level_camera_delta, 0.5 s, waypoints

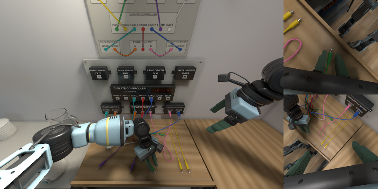R 271 274 248, -29 93 22, 60 0 80, 110. L 53 540 191, 28 87 -40, -83 1 -56, 23. Base. Head 0 34. Camera 579, 0 55 83, 100 0 0

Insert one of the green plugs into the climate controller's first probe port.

R500500500 L497527505499500499500 E500500
